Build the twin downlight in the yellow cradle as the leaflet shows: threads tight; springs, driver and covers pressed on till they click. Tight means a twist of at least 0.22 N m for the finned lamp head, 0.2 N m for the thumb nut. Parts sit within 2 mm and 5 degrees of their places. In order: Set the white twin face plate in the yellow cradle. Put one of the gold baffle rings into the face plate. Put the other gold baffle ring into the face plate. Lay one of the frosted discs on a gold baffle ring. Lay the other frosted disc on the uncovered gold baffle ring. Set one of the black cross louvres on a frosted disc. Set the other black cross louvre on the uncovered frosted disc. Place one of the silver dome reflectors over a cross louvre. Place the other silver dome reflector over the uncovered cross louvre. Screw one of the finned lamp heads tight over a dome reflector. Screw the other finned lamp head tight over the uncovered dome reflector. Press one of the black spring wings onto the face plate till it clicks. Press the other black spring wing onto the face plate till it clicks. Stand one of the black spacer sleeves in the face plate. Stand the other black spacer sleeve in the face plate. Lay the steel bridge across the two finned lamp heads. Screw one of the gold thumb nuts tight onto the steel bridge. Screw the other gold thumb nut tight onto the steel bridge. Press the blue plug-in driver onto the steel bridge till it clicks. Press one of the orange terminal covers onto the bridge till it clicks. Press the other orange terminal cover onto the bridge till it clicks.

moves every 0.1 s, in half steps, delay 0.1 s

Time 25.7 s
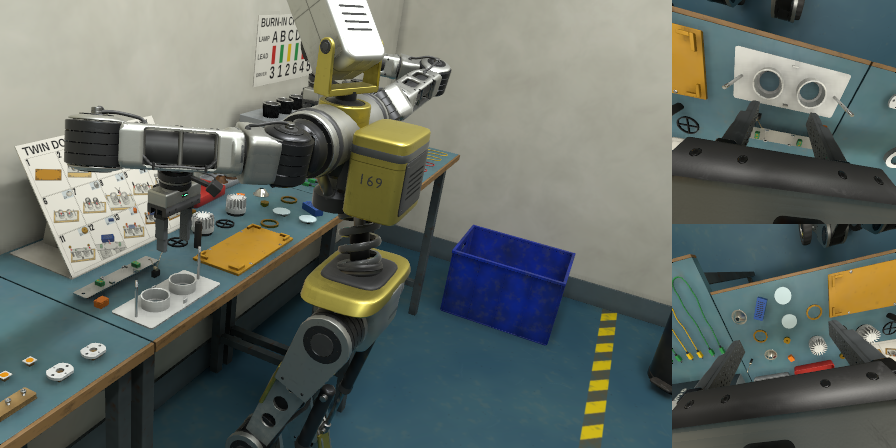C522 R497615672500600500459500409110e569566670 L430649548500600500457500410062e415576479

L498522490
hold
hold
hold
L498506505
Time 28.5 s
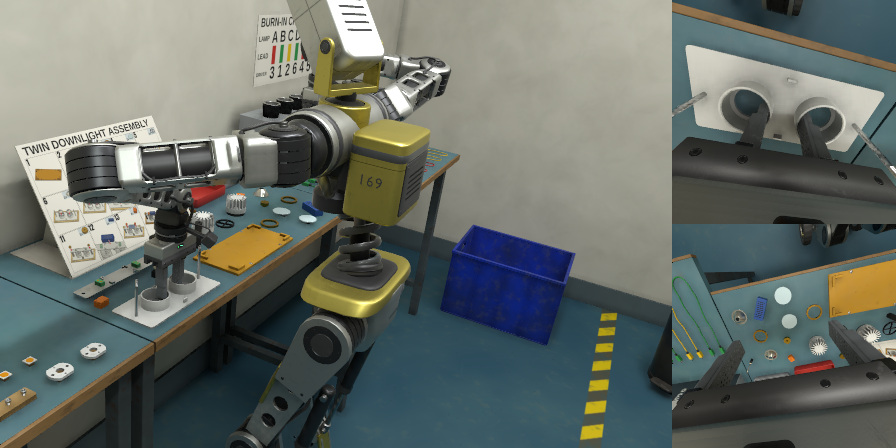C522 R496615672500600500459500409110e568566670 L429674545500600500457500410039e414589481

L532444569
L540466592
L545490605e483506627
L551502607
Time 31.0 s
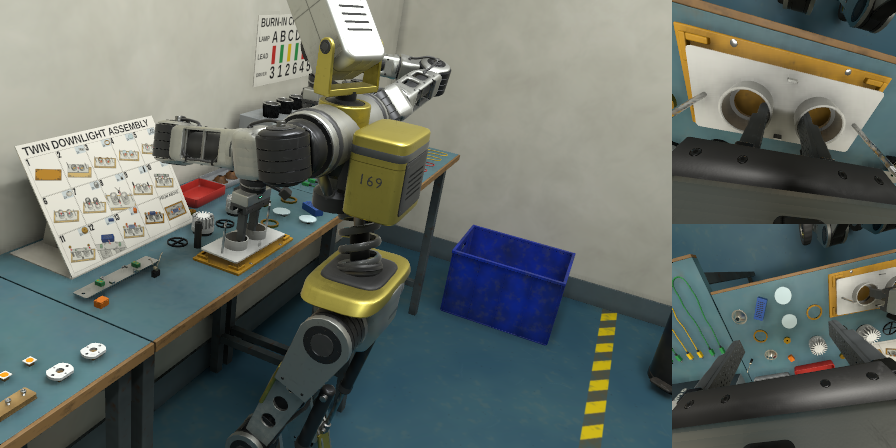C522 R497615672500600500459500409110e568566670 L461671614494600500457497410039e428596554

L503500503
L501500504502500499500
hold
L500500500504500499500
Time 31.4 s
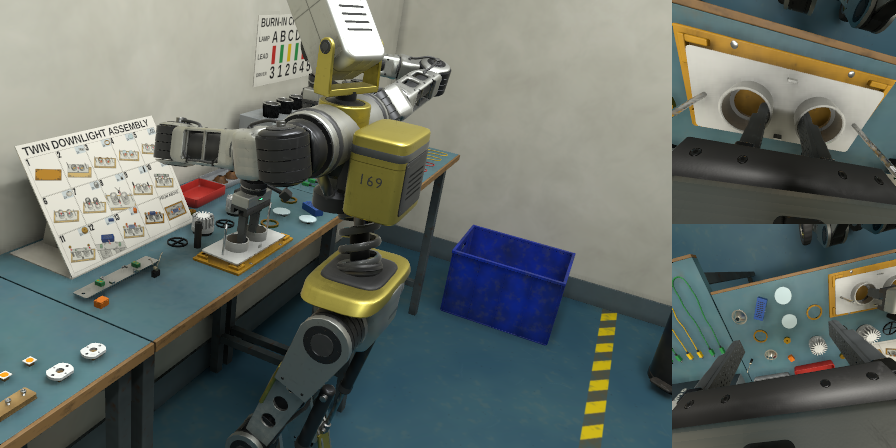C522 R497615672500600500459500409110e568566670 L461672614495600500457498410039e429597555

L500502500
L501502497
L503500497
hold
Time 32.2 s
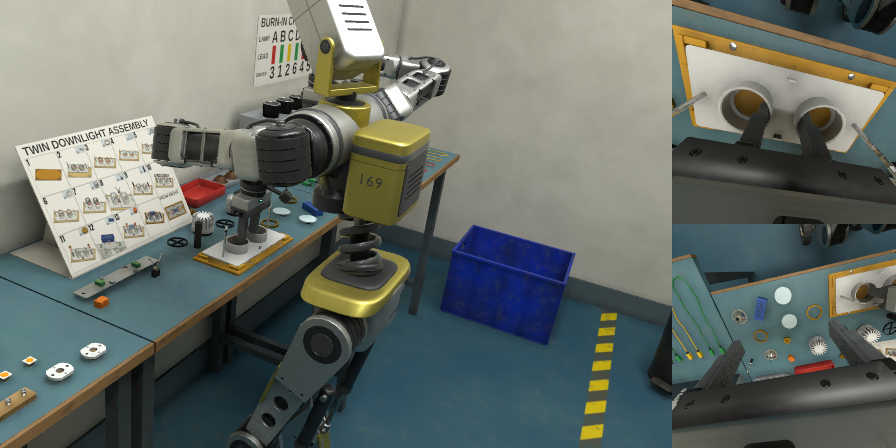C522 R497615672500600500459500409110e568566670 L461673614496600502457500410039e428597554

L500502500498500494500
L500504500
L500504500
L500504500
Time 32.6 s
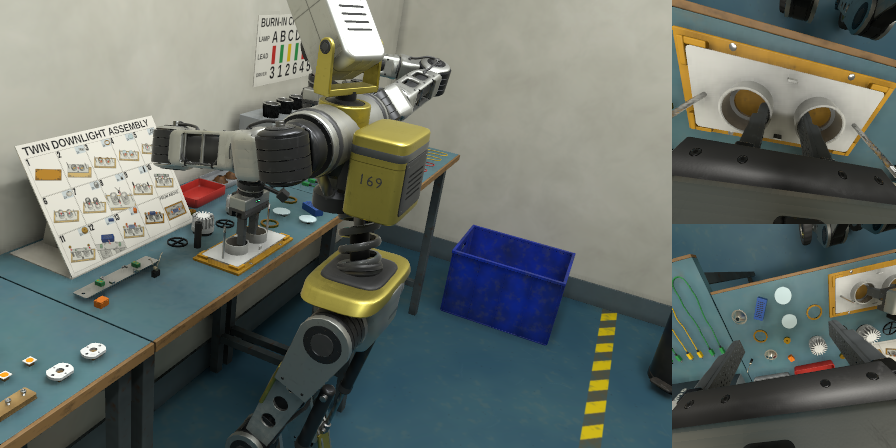C522 R497615672500600500459500409110e568566670 L461674614500600500457500410039e428598553

hold
L498500501
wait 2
L500500500
L500502500500500500516
hold
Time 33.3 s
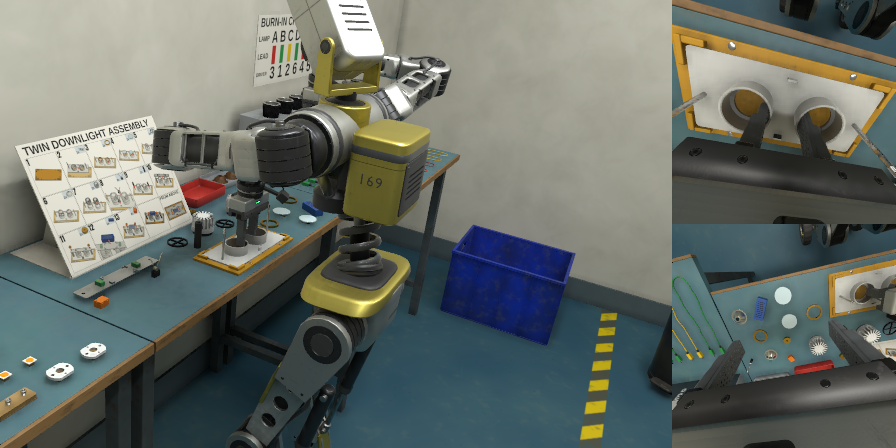C522 R497615672500600500459500409110e568566670 L461674614499600500457500410039e428599553

hold
hold
R497502499500502500460 L500496500
R481514490500514500460 L500474500
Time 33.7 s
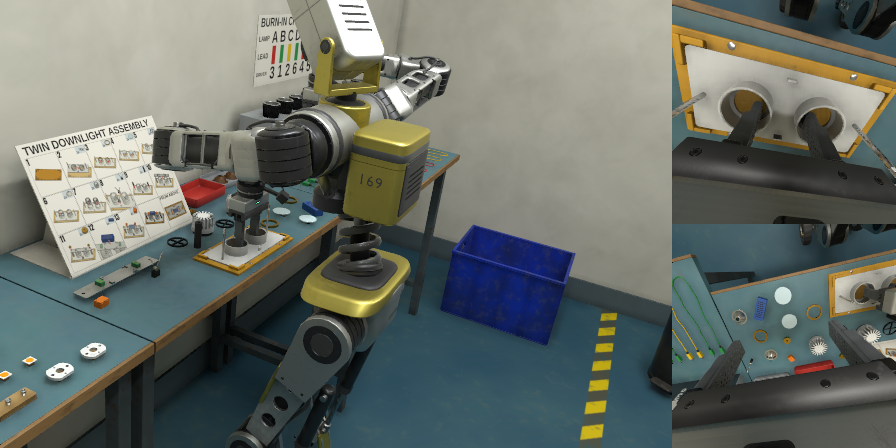C522 R497615672500600500459500409110e568566670 L461675614500600500457500410055e428599553

R462530480500530500460 L499446498
R441548471500546500460 L495418493
R428560464500560500460 L487404484
R422570460500566500467 L465422456
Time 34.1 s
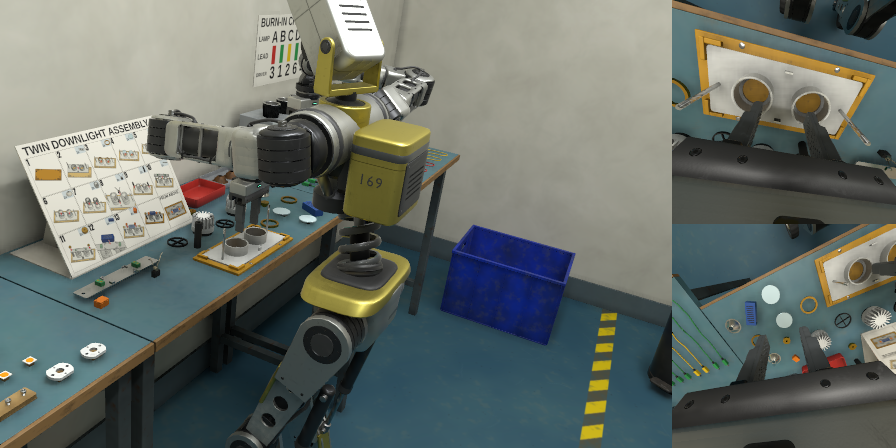C522 R487623667500600500436500423031e560575676 L460661613499600501457500410055e426593552

R427574462501566502500 L445452425
R445576470501548502500 L432476409
R464578480500526500500 L428490404
R482582492 L427496402
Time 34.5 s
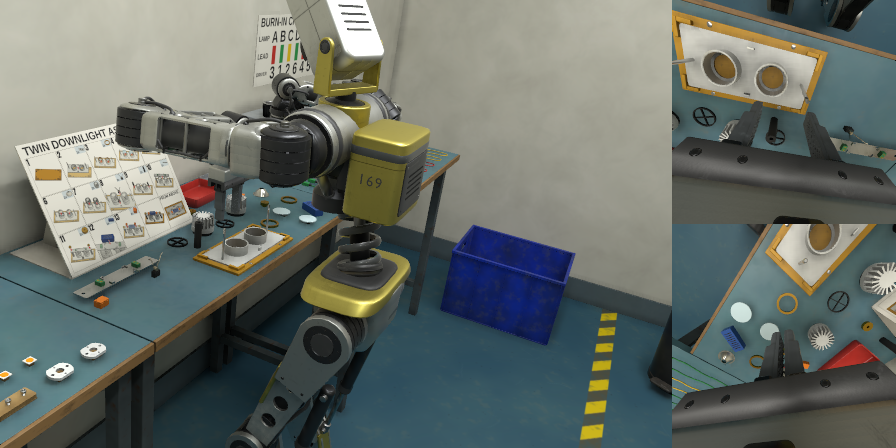C522 R473639660500600500411500455004e542597680 L448651597499600501457501410055e416585537

R494586496 L427498402
R499586498501500502500 L429498401
R500586500 L427498402
R500584500 L427496402
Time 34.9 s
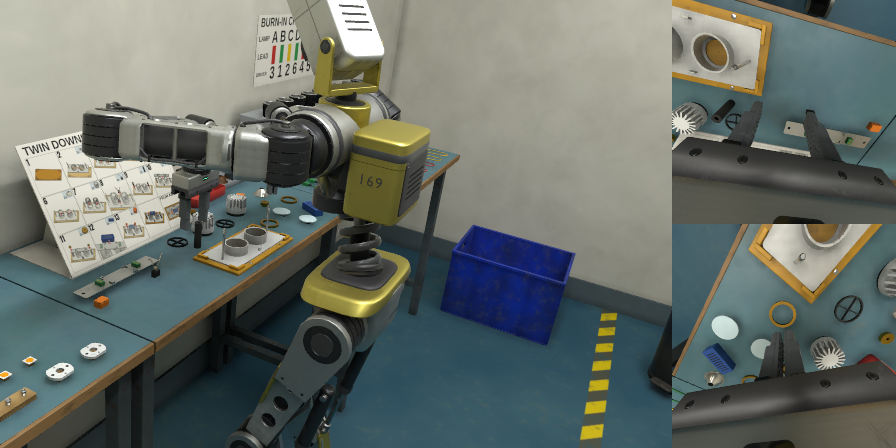C522 R472658659500600500410500457004e541604678 L433650576500600501457501410055e409583511

R500576500 L428496404
R500556500 L432496409
R501536502 L440498418e524492413
R500518500 L458510441e519494445
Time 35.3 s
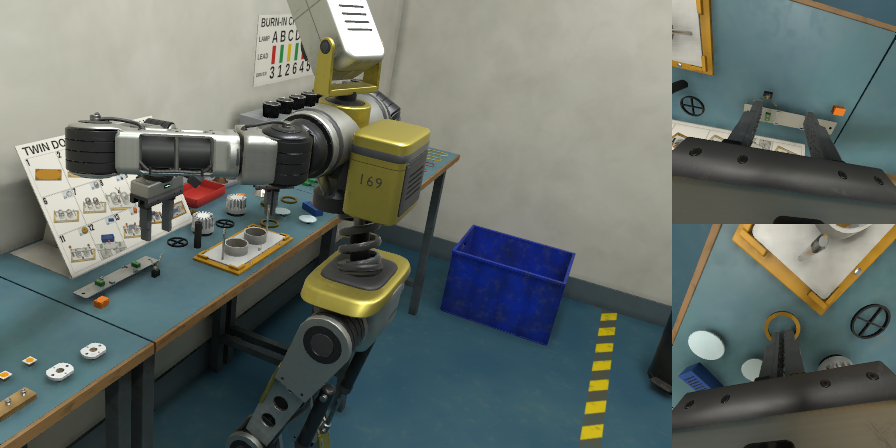C522 R472673659500600500410500457004e541609676 L417649555500600501457501410055e412581486

L477520468
L489516487
hold
L500500500
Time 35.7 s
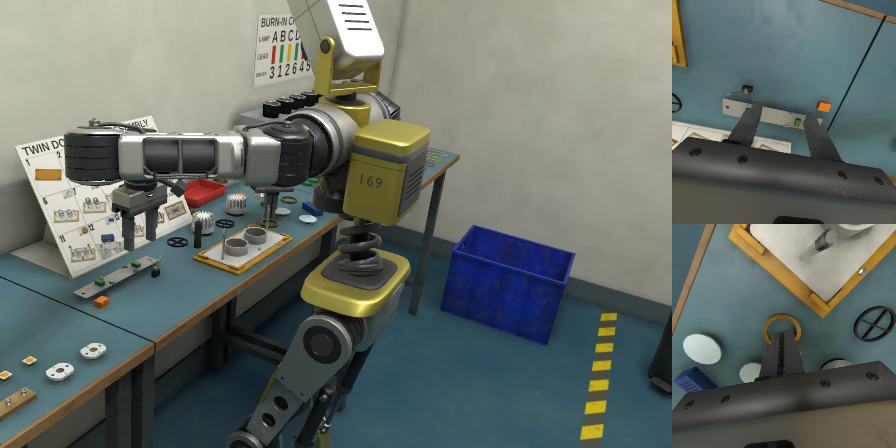C522 R472674659500600500410500457004e541610676 L412652549500600501457500410055e415581478

hold
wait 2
R503506501
R505514502
R503518501
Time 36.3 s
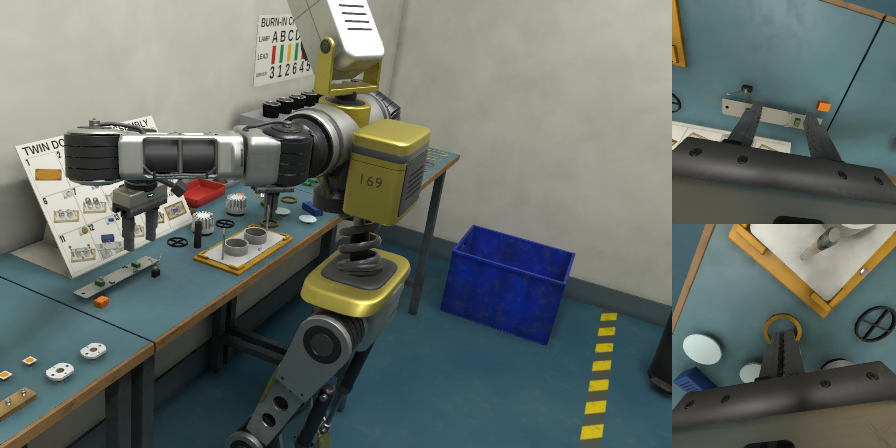C522 R472675659500600500410500457004e541610676 L413652549500600500457500410055e415581478

R500518500
R500514500
R500508500
hold
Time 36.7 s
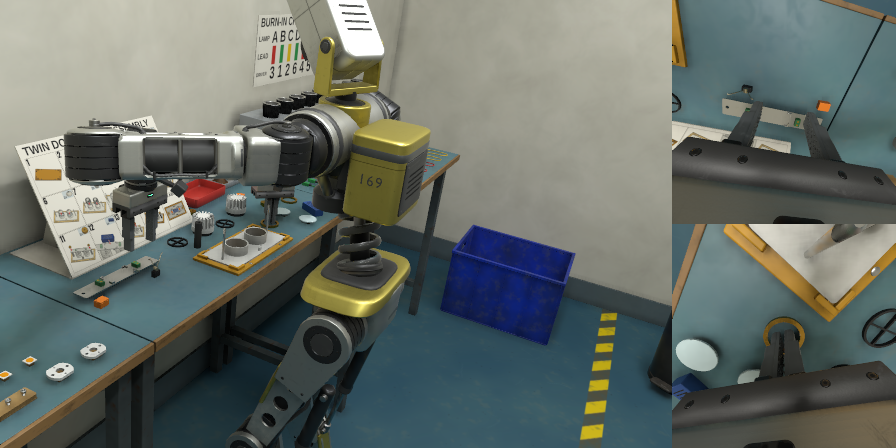C522 R472679659500600500410500457004e542611675 L413652549500600500457500410055e415581478

R500502500500500500523
hold
R500502500
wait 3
R500478500
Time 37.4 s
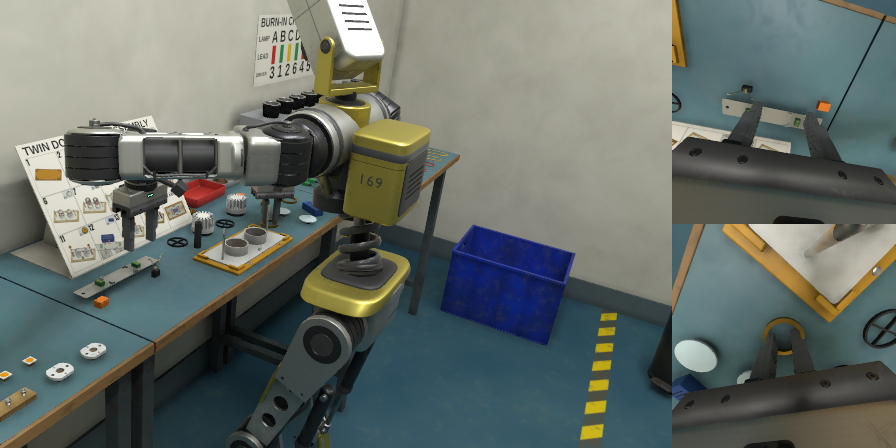C522 R472679659500600500410500457019e542611675 L413652549500600500457500410055e415581478

R500452500
R500422500
R499406496
R494402479
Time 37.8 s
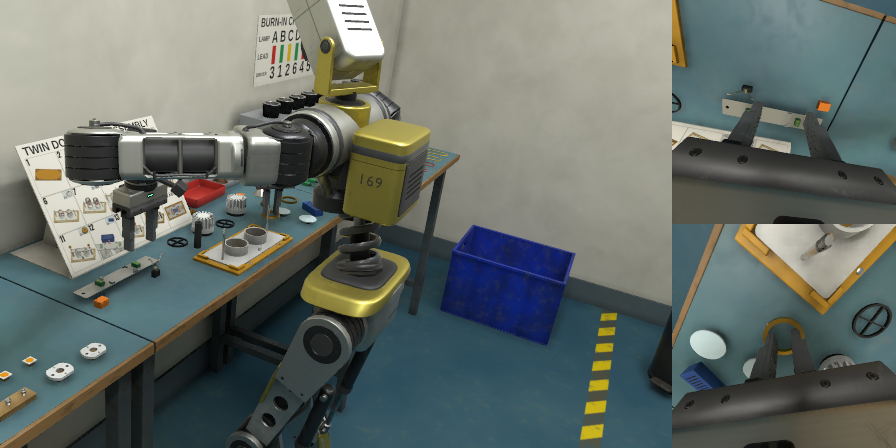C522 R472672659500600500410500457019e542607677 L413652549500600500457500410055e415581478

R488414453
R479446424
R471480404
R468498392e407540483
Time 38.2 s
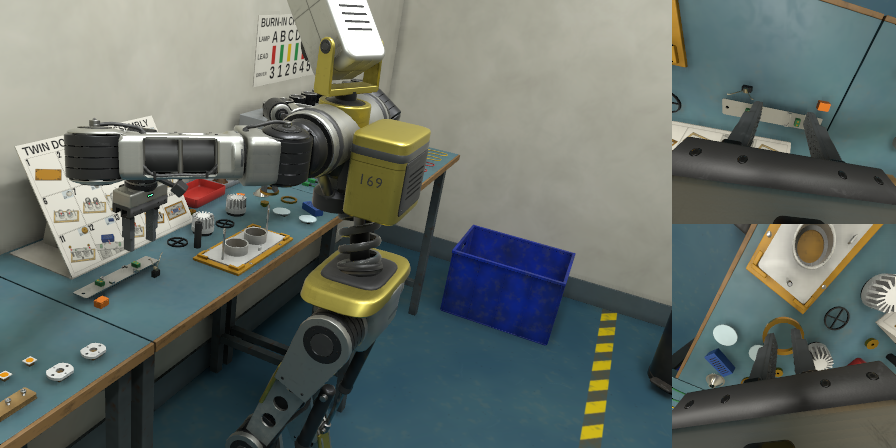C522 R470651649500600500410500457020e535607678 L413652549500600500457500410055e415581478

R468502390e402518485
R468502392e396504481
R468504392e395496475
R470512396e398488469
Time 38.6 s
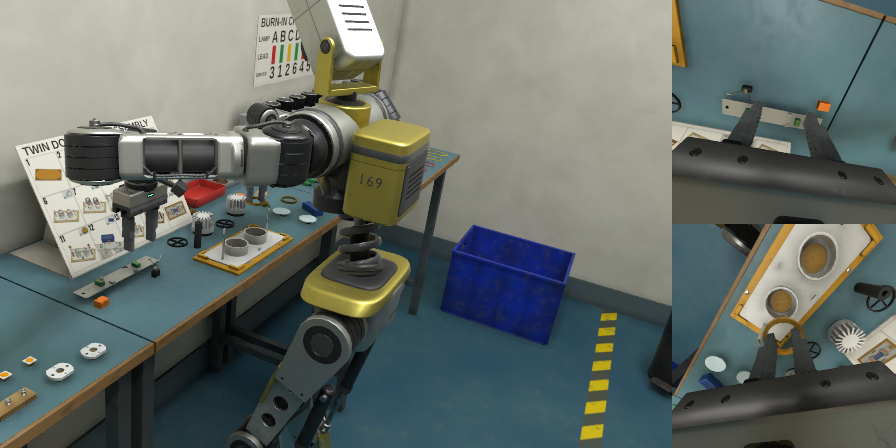C522 R463651626500600501410500457020e514613674 L413652549500600500457500410055e415581478

R473524405e410488467
R482544432e445506470
R489560461e480522476
R495556483
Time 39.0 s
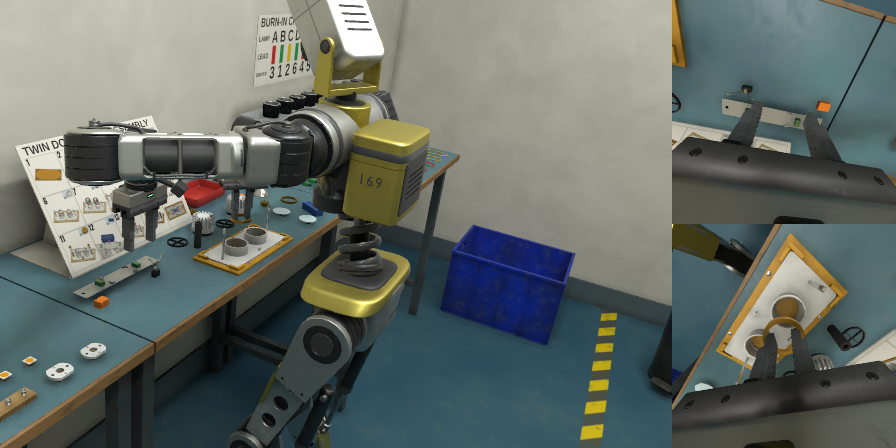C522 R457657606500600501410500457020e495612666 L412652549500600500457500410055e415581478

R498540494
R500520500
R501506502
hold
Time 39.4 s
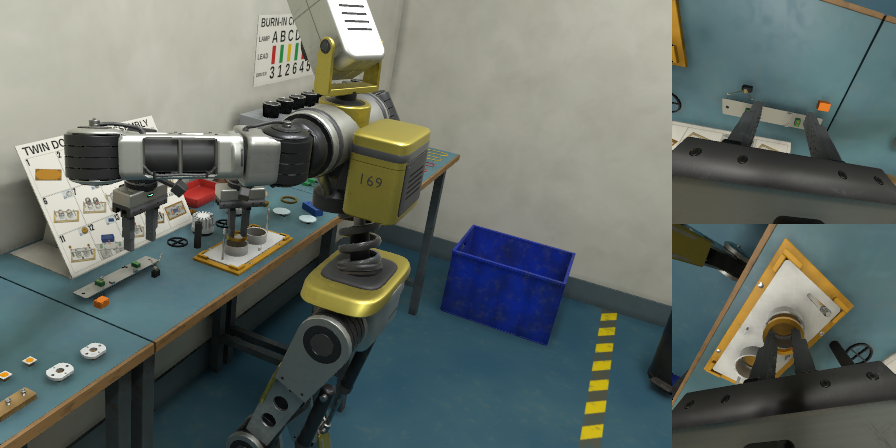C522 R456666604500600500410500457020e495616664 L413652549500600500457500410055e415581478

hold
R500508500
R498516501
R498514501
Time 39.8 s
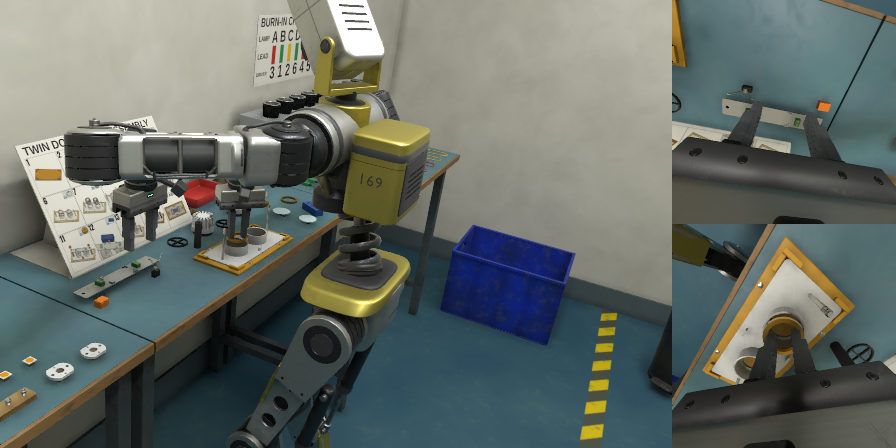C522 R456667604500600500410500457020e496616665 L413652549500600500457500410055e415581478

R500510500
R500508500
R500508500
R500508500
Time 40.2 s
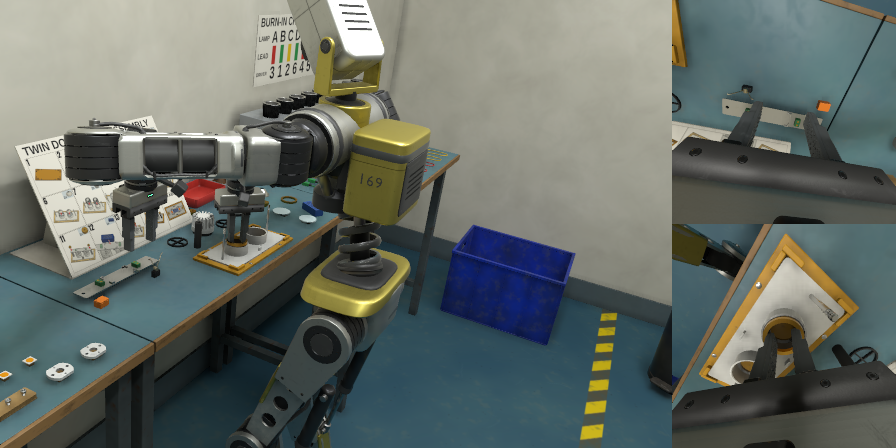C522 R456670604500600500410500457020e496617664 L413652549500600500457500410055e415581478

R500506500
R500504500
hold
hold
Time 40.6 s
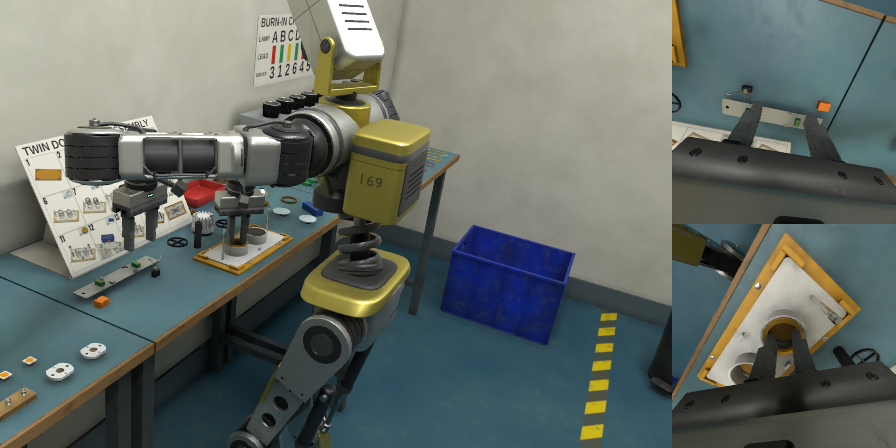C522 R456671604500600500410500457020e497617664 L413652549500600500457500410055e415581478

hold
R500514500
R500526500
R500524500
R500516500
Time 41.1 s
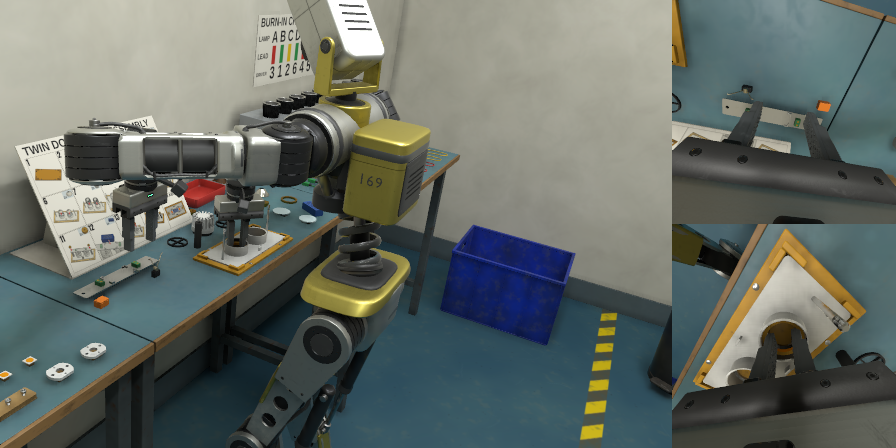C522 R456674604500600500410500457020e497618664 L413652549500600500457500410055e415581478

hold
R500502500
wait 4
R500500500500500500490
R500500500500500500490
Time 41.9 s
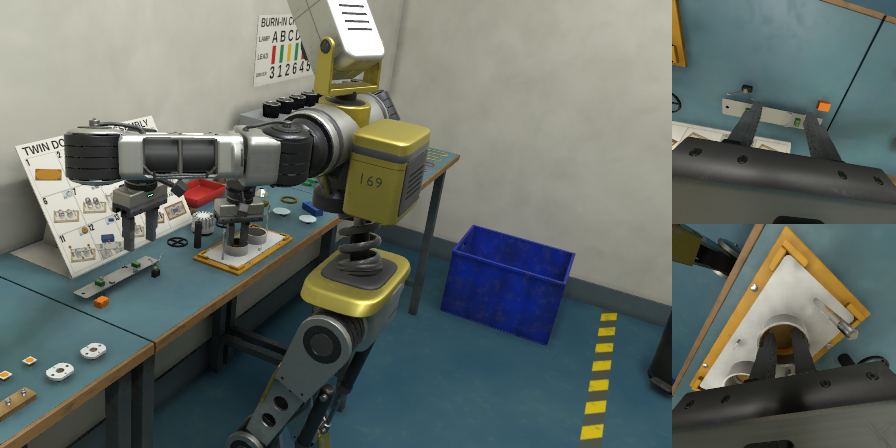C522 R456676604500600500410500457020e498619664 L413652549500600500457500410055e415581478

hold
hold
R504486500
R504460500
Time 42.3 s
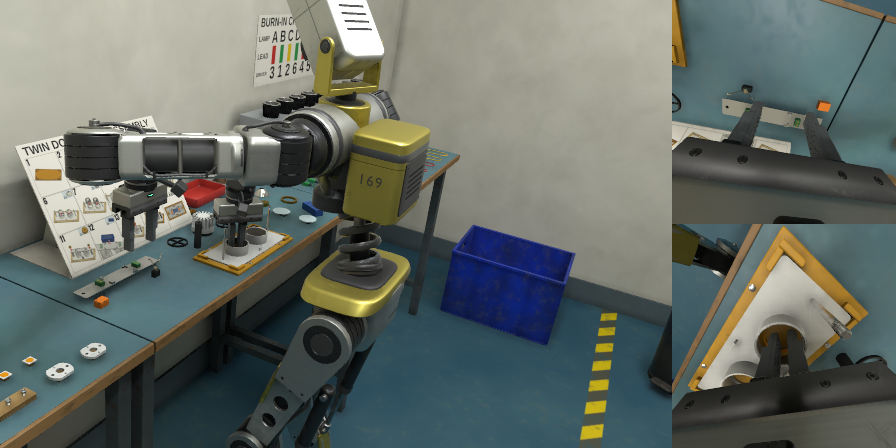C522 R456676604499600500410499457011e497619663 L412652549500600500457500410055e415581478

R501430502
R500404500500500500503
R501390508500500500497
R506388521e485426527
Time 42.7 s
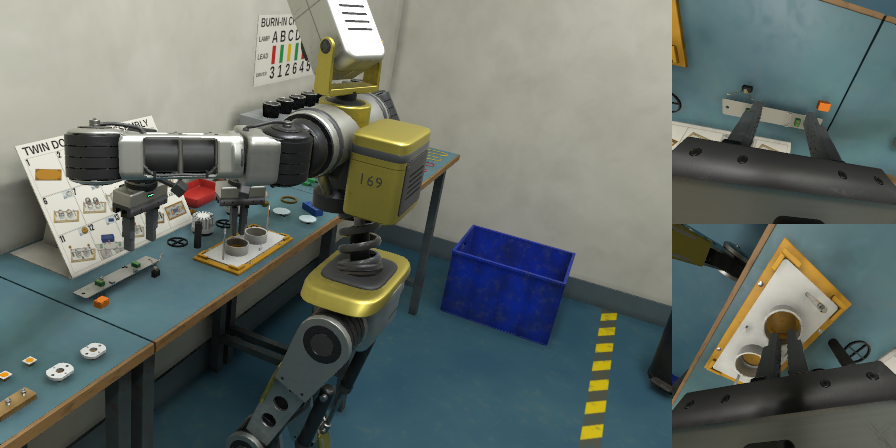C522 R456661604499600500410499457013e495614665 L413652549500600500457500410055e415581478

R513420551e518414545
R521472586e569438555
R528510609499500498500e607468554
R528528616
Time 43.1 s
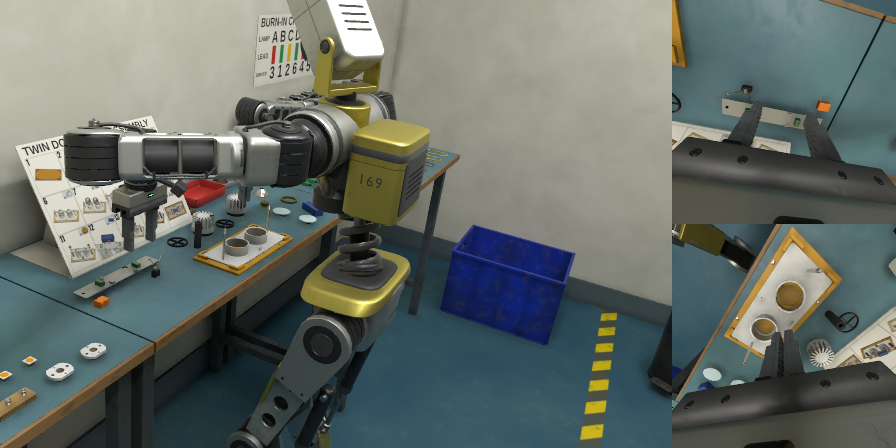C522 R459645615499600500410499457004e500599674 L412652549500600500457500410055e415581478

R528532614
R528532614
R528532616
R528534616
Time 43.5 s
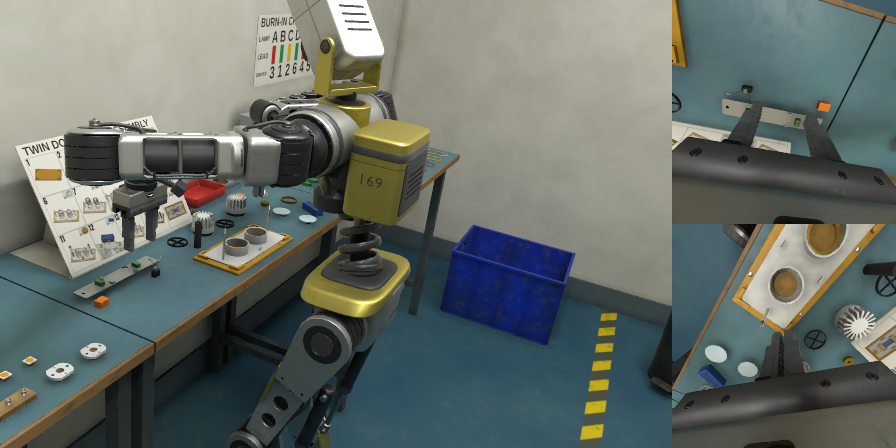C522 R465652640500600499410500457004e525595681 L413652549500600500457500410055e415581478

R528534614
R528532614
R528532614
R528532614
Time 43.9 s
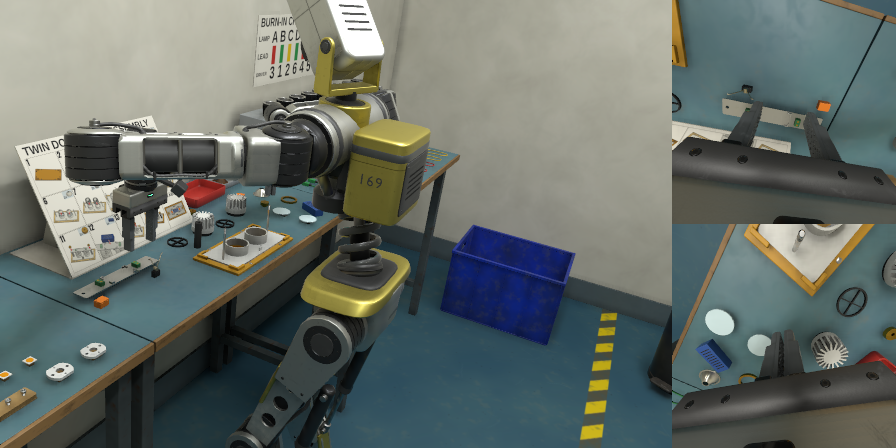C522 R471659665500600499410500457004e540591681 L413652549500600500457500410055e415581478

R528532614
R528532614
R526532610
R526530604
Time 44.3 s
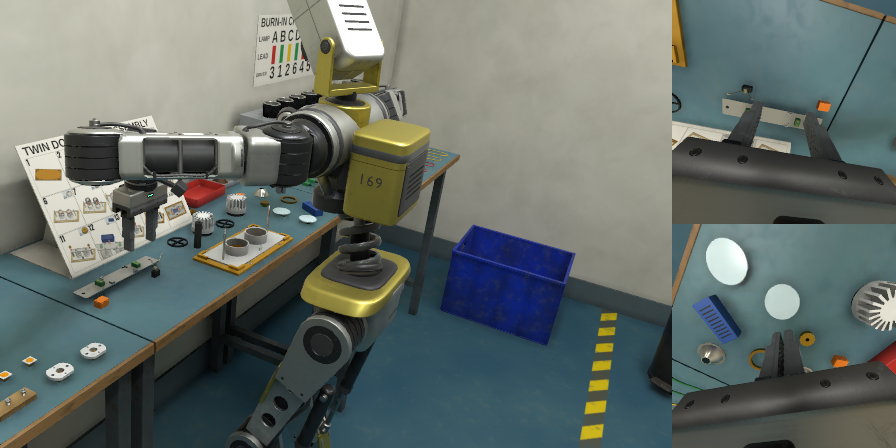C522 R477666690500600499410499457004e545589681 L413652549500600500457500410055e415581478

R520530583
R511532549
R504526522
hold
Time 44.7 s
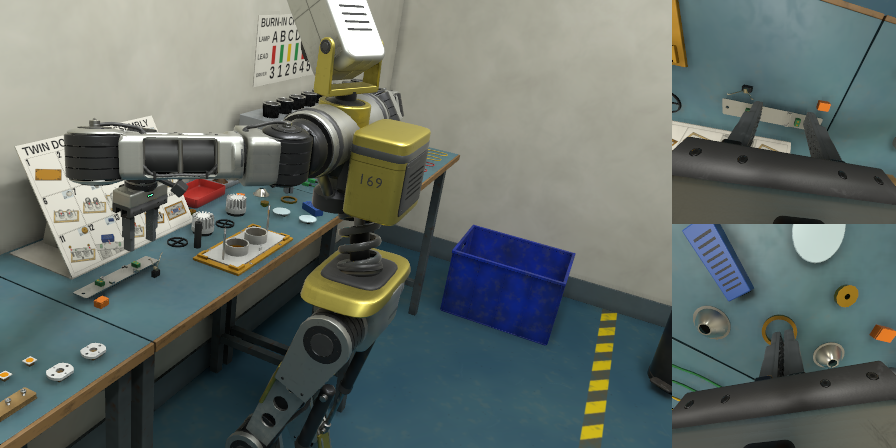C522 R482673708500600499410499457004e543592681 L413652549500600500457500410055e415581478

R500502500
hold
hold
R503506501
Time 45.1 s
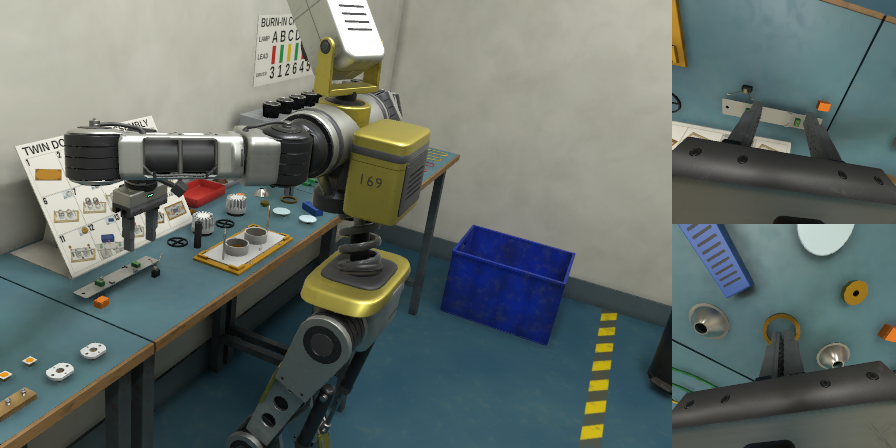C522 R482675709500600500410500457004e542592681 L413652549500600500457500410055e415581478

R507512502
R504516500
R502516499
R499514498
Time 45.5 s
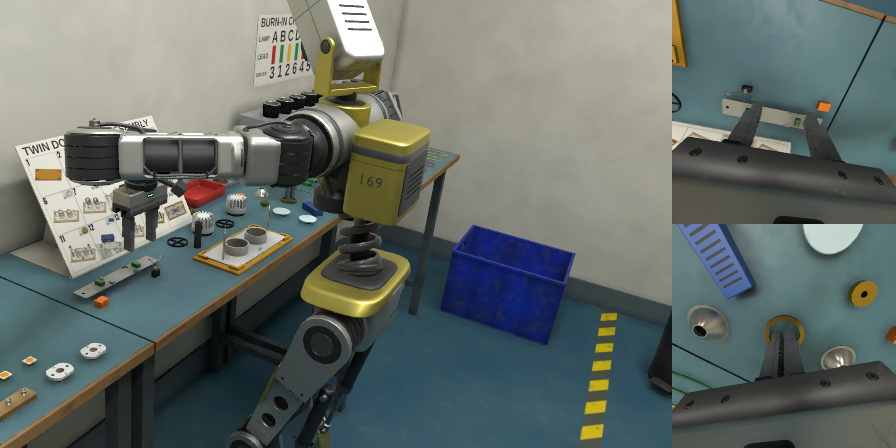C522 R483677709500600500410500457004e542593681 L413652549500600500457500410055e415581478

R500508500
hold
R500502500502500499523
hold
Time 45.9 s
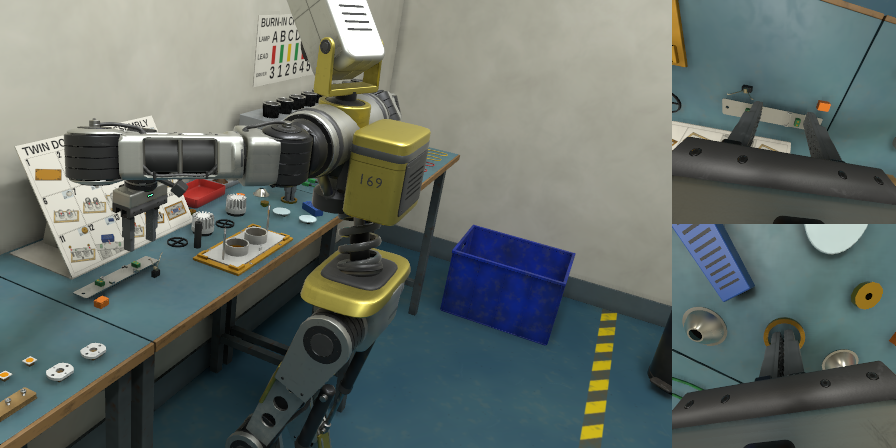C522 R483679709500600500410500457006e542594681 L413652549500600500457500410055e415581478

R500502500
hold
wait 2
R499476498
R496448491
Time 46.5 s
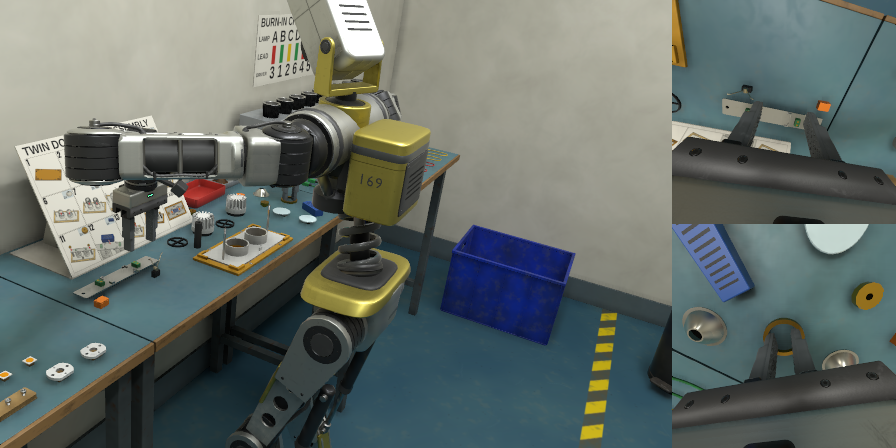C522 R483679709500600500410500457020e542594681 L413652549500600500457500410055e415581478

R492430469500500500500
R489430440
R484446416
R480464400
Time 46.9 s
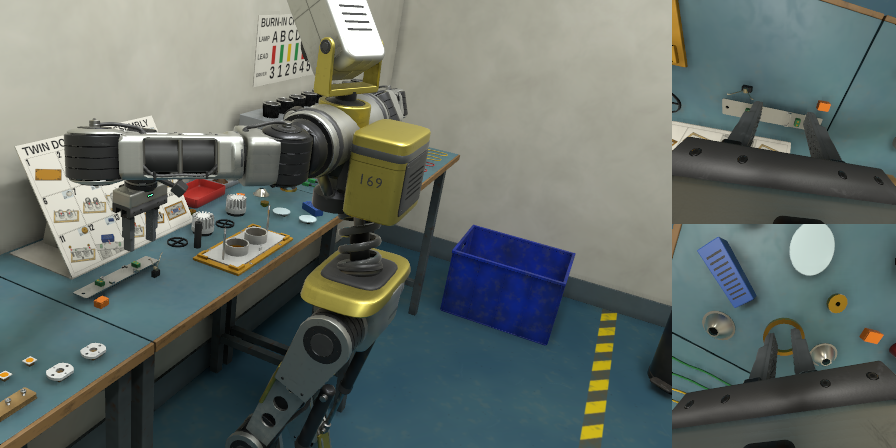C522 R481666702500600501410500457020e546589680 L413652549500600500457500410055e415581478

R479474392
R478476390
R478476390
R479476392
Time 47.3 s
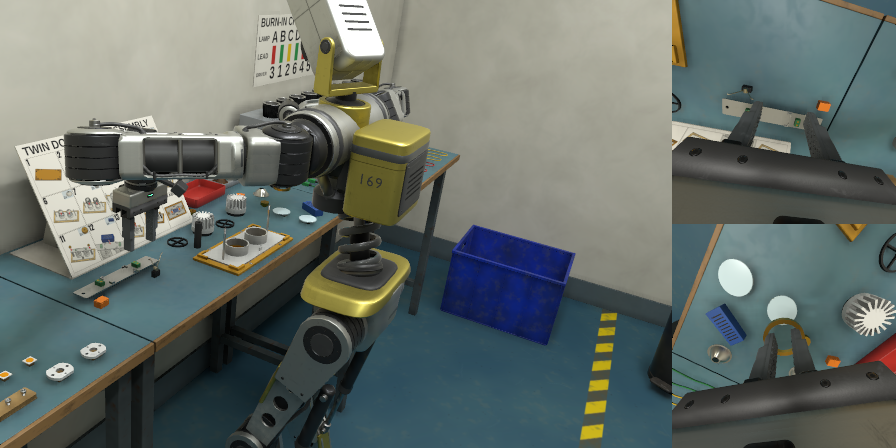C522 R477659679500600501410500457020e547588680 L413652549500600500457500410055e415581478

R478476390e457510506
R477476393
R477476393
R478476390
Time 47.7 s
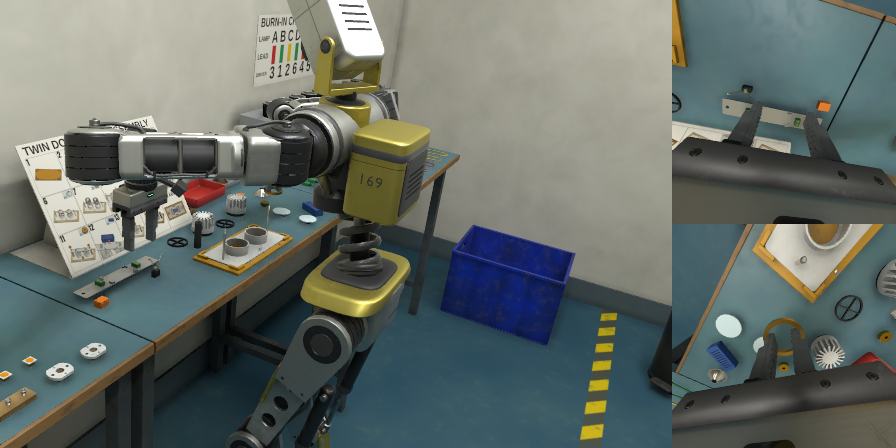C522 R472653656500600501410500457020e539591682 L413652549500600500457500410055e415581478

R479478392
R479488397
R482516417
R490546442
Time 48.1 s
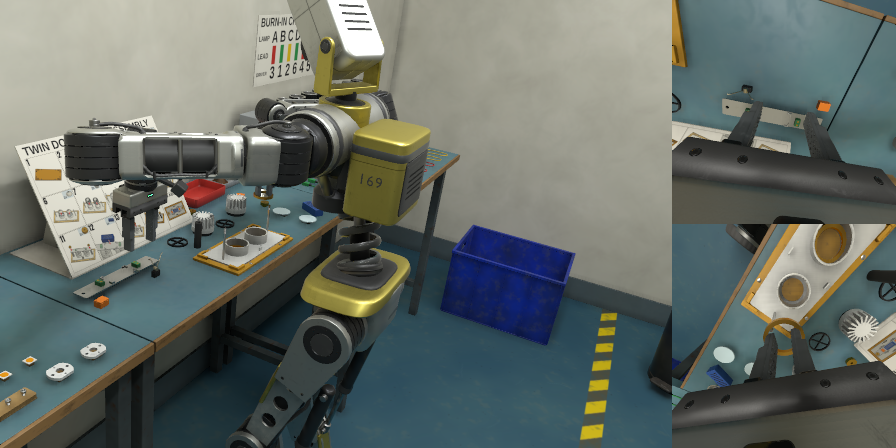C522 R467649632500600501410500457020e521597680 L413652549500600500457500410055e415581478

R495566470
R498570490
R499556498
R500536500
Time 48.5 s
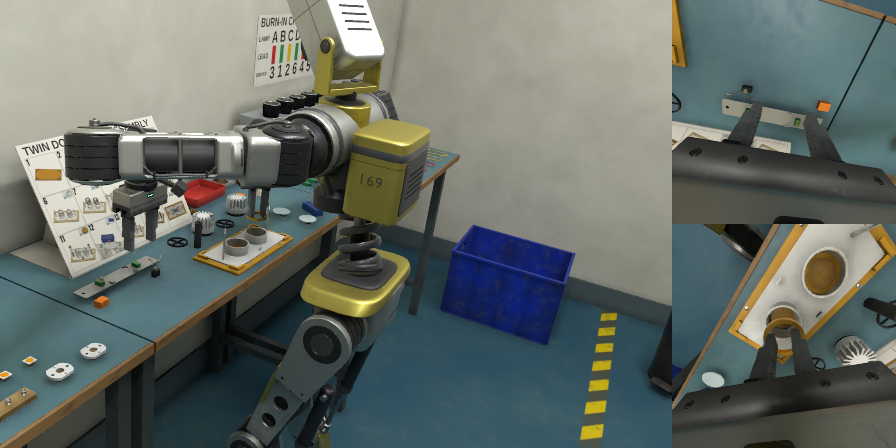C522 R466661624501600501410501457020e514605677 L413652549500600500457500410055e415581478

R500516500
hold
hold
R503506501
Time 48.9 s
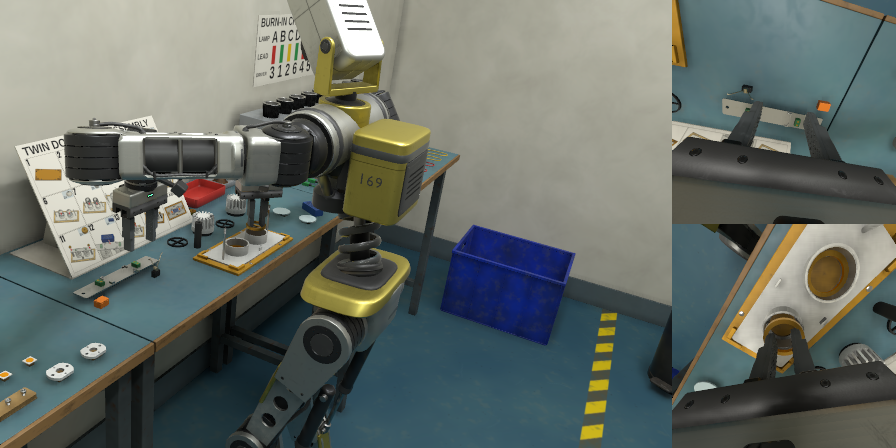C522 R466666624500600500410500457020e515607676 L413652549500600500457500410055e415581478

R503514501498500501500
R503514501
R500510500
R500508500
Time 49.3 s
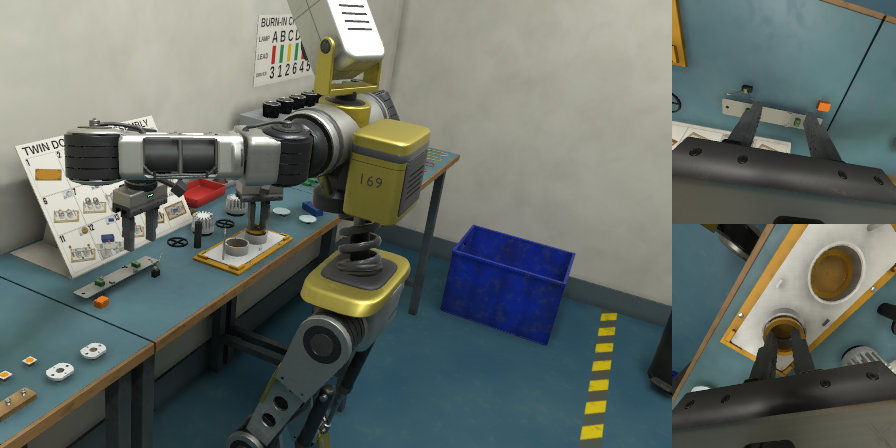C522 R466669624500600500410500457020e516607676 L413652549500600500457500410055e415581478

R500506500
R500506500
R500508500
hold
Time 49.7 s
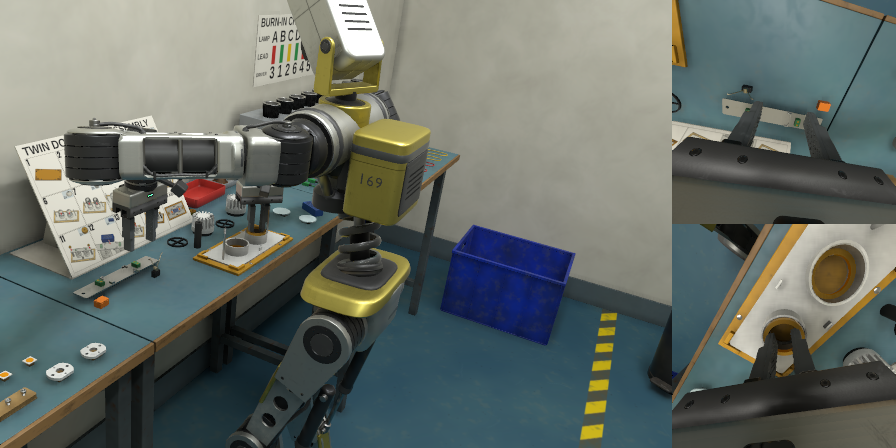C522 R466670624500600500410500457020e516608676 L413652549500600500457500410055e415581478

hold
hold
R500514500
R500526500
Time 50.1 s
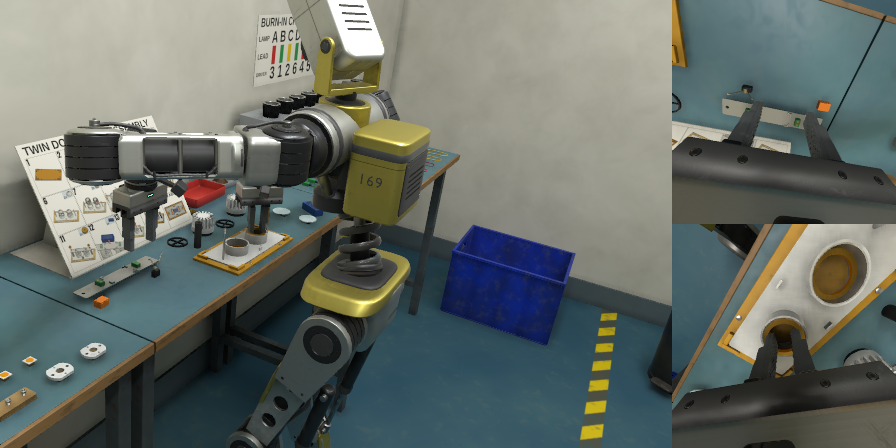C522 R466671624500600500410500457020e516608676 L413652549500600500457500410055e415581478

R500524500
R499516498
hold
R500502500
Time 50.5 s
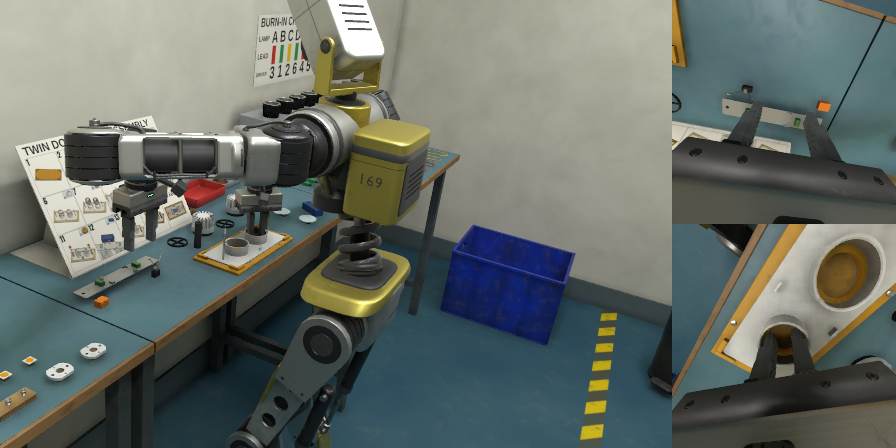C522 R466676624500600500410500457020e516610675 L413652549500600500457500410055e415581478

hold
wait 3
R500500500501500502490
R500500500501500502490
hold
